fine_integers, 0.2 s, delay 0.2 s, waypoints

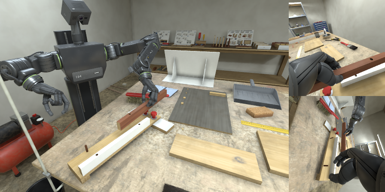R 509 -249 181, 44 -14 -89, 30 95 0, 28, tips 12 19 104, 20 60 105, 6 60 105, -8 34 56, -18 33 50. L 618 93 140, 15 -48 -86, -96 -29 -1, 13, tips 11 -26 104, 19 -51 106, 5 -52 105, -9 -35 47, -18 -35 43. Base. Camera 1089 -268 476, -72 53 -45, 61 79 -3
50938,-24851,18138,4035,26377,-983,2845,1234,1875,10429,1987,5993,10501,560,5968,10509,-807,3392,5567,-1786,3282,5031,61820,9289,14034,22228,-16452,6108,1293,1133,-2581,10446,1949,-5095,10563,470,-5172,10504,-853,-3529,4723,-1833,-3483,4271,0,0,0

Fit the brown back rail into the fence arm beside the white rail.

50919,-24780,18156,4029,26376,-983,2966,1245,1863,10431,2046,6054,10563,560,5878,10503,-810,3383,5528,-1751,3285,5001,60637,2562,14116,22300,-16324,6139,25,1448,-4453,9790,1801,-4076,10208,448,-4464,10204,-863,-3545,4713,-1775,-3487,4339,-3,-4,0
